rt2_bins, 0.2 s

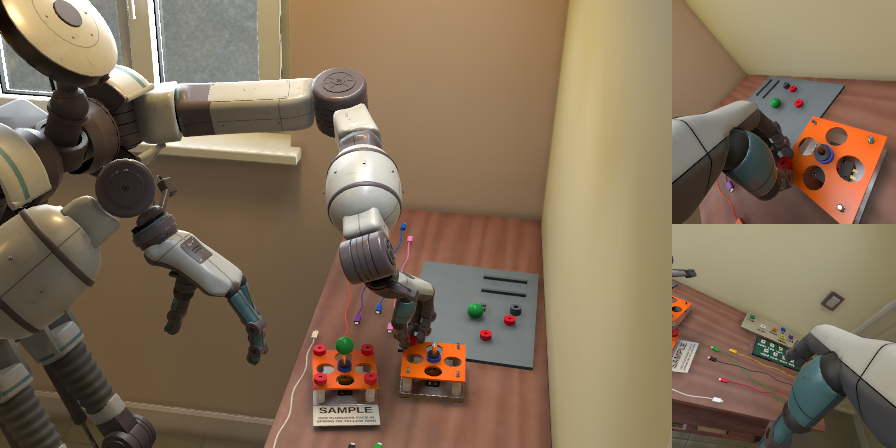R 618 -332 318, 0 0 -100, 100 0 0, 119, tips 21 -14 152, 30 130 154, 6 130 155. L 768 136 71, 0 2 -100, -26 -96 -2, 13, tips 21 -42 152, 34 -77 154, 8 -75 153. Base. Camera 1216 -1279 1059, -35 82 -45, 92 40 1

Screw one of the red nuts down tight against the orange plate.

0 128 128 128 128 128 128 0 128 128 128 128 128 128 128 128 128 127 128 128 127 129 45 255 129 123 125 127 131 126 128 130 126 128 128 128
